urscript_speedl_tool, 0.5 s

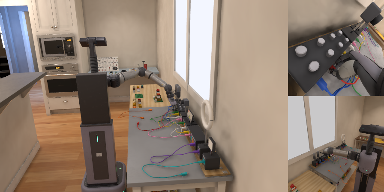R 249 726 1923, 13 97 20, 20 18 -96, 8, tips 12 29 104, 18 50 106, 3 49 105, -10 43 101. Base. Camera 1582, -1 29 96, 100 4 0

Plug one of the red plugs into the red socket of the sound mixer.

speedl(in_tool([0.021, -0.002, 0.001, 0.00, 0.00, 0.00]), a=5)
rq_move(255)
set_thumb([0.000, 0.000, 0.000])
set_index([0.000, 0.000, 0.000])
set_middle([0.000, 0.000, 0.000])
set_ring([0.000, 0.000, 0.000])
set_base([0.000, 0.001, 0.000])
